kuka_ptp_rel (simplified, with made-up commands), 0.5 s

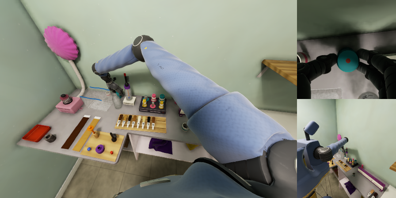R joints 98 -3 -129 59 -63 8 -77, 998 20 68, 24 -20 -95, -62 -78 1, 36, tips 0 -29 177, 15 29 178, -15 30 178. Torso joints 816. Head -19 44. Camera 137 -29 755, 67 -23 -70, -33 -95 0

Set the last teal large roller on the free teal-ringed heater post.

PTP_REL {A1 3.44, A2 0.89, A3 1.54, A4 2.21, A5 -2.28, A6 1.28, A7 -0.05}
GRIP(21.1)
